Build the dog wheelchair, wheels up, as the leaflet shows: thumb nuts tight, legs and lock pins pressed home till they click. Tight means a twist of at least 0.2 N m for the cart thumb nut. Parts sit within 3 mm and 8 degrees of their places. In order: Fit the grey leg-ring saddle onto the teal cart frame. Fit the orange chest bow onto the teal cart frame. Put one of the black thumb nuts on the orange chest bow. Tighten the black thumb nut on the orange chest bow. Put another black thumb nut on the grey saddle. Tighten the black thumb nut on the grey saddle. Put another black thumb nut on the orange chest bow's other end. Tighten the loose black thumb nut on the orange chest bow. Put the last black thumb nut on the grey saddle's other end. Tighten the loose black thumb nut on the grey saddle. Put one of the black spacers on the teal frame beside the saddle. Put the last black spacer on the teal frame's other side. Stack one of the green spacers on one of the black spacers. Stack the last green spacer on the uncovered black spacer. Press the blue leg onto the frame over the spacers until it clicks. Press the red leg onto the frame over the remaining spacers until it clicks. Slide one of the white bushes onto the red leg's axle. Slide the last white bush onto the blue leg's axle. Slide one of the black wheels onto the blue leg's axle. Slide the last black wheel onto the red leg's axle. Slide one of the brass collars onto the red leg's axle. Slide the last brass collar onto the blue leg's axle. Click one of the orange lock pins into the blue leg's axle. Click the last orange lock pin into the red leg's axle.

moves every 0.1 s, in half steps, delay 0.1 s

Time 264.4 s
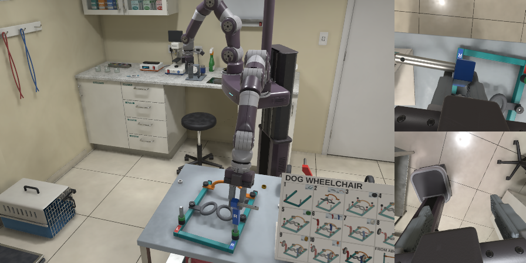C526 R481642743501600500477500597094e519531722 L527679468488594469407501538026e549588544

L501504502
L501508502
L501506502
L501506504
L501506504
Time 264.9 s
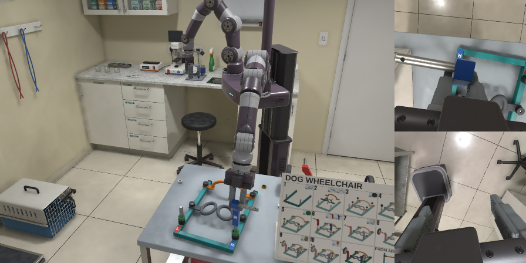C526 R481642742501600500477500597094e519531722 L527681468488594469407501538026e549589543

L503504503
hold
hold
L501496502
hold
L501506502
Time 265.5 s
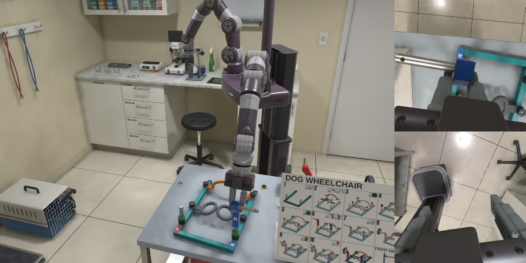C526 R481642742501600500477500597094e519531722 L527683468488594469407501538026e549591543

L501518504
L501522504
L501522502
L501518502498500501500
L501514504
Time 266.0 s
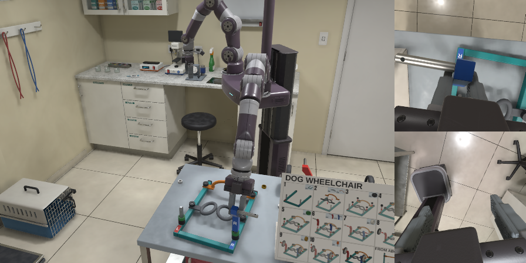C526 R481642742501600500477500597094e519531722 L527688468488594469407501538026e548595543

L503512503
L503516503
L501518502
hold
L501510502
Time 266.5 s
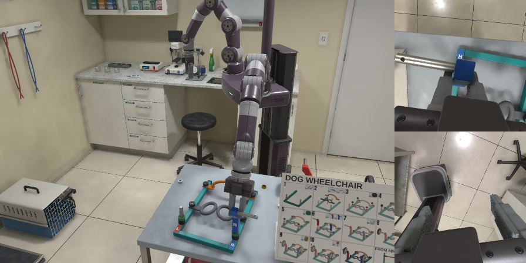C526 R481642743501600500477501597094e519531722 L527689468487593467407501538026e548597542

L501502502
L501498502
hold
hold
L502504501
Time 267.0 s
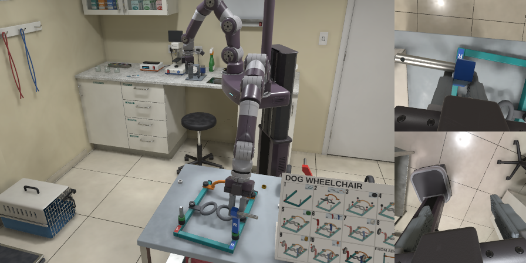C526 R481642743501600500477500597094e519531722 L527689468488594468407501538026e548596543

L501512502
L501518502
L501524502
hold
hold
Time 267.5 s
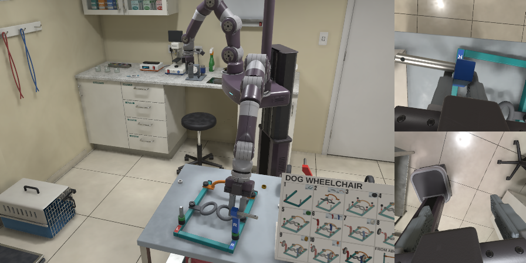C526 R481642744501600500477501597094e519531722 L527689468487593466407501538026e548597542

L501512504
L501498502
L501496502
hold
hold
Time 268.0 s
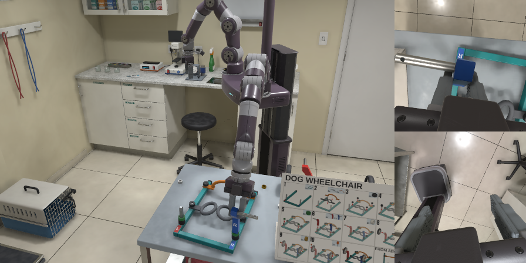C526 R481642742501600500477500597094e519531722 L527690468488594468407501538026e548596543

L501496502500500500510
hold
hold
hold
L503494503
L505476509
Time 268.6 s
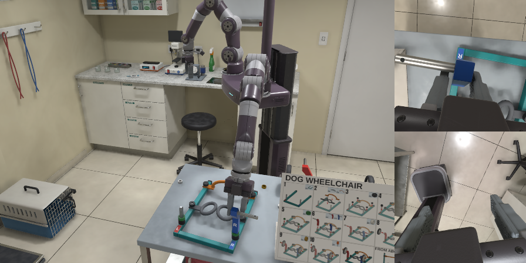C526 R481642742501600500477500597094e519531722 L527689468488594468408501538036e548596543

L507456517
L509438522
L510434526
L514452525502498499500
L520472523504496499506
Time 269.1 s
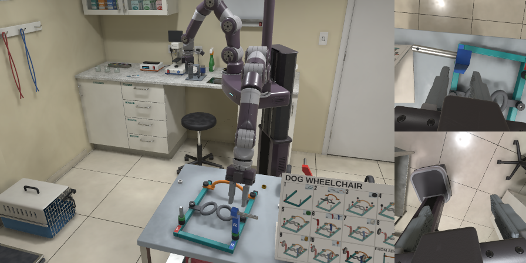C526 R481642743501600500477500597094e519531722 L529678472488594468407501538036e550583546

L539488532506488500500
L561496549509480502500
L577498562511470503500
L589498574514460504500
L593498579516454506500
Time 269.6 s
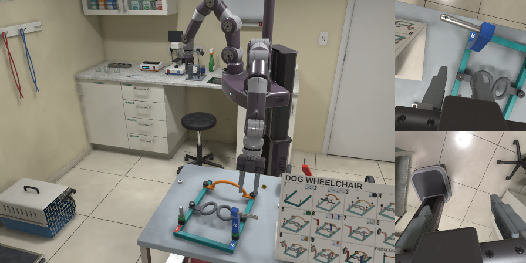C526 R481642742501600500477500597094e519531722 L544674485492596473402497519042e558570552

L592500577519452507500
R501500502 L592502577521446506500
L589502575521444506500
L590504577521442508500
L590506577521442508500
